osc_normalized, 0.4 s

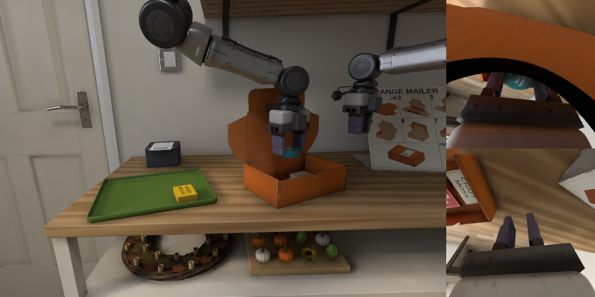R 332 -161 154, 0 1 -100, 48 -88 -1, 24. L 260 65 120, -1 0 -100, 43 -90 0, 54. Base. Camera -381 241 288, 97 0 -25, -1 -100 -3

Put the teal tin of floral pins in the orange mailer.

[0.000, 0.000, 0.000, 0.000, 0.000, 0.000, 0.49, 0.007, 0.003, -0.076, 0.000, 0.000, 0.000, -0.10, 0.000, 0.000, 0.000]
